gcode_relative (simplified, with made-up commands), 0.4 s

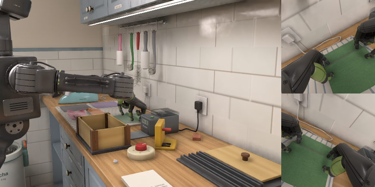R 616 -106 29, 7 24 -97, 96 -27 0, 18, tips 15 24 124, 15 70 125, 6 44 74, -10 40 66, -21 39 59. L 654 27 29, -7 -23 -97, -96 28 1, 17, tips 15 -24 124, 15 -68 125, 7 -44 74, -10 -40 66, -22 -39 59. Base. Camera -302 -1184 406, 65 74 -17, 75 -66 -1

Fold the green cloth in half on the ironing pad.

T1 G91 G1 X0.0 Y0.0 Z0.0 A0.0 B0.0 C0.0 S0.0
T1 M100 (thumb) 1.3 13.0 -3.4
T1 M100 (index) 1.8 -12.6 -3.3
T1 M100 (middle) 0.1 -0.1 -5.5
T1 M100 (ring) 0.1 -0.3 -4.2
T1 M100 (little) 0.9 -0.3 -3.0
T2 G91 G1 X0.5 Y-0.3 Z0.3 A0.0 B0.0 C0.0 S0.0
T2 M100 (thumb) 0.9 -11.4 -2.6
T2 M100 (index) 1.7 11.2 -3.5
T2 M100 (middle) 0.1 0.0 -4.4
T2 M100 (ring) 0.1 0.1 -4.3
T2 M100 (little) 0.3 -0.5 -3.4
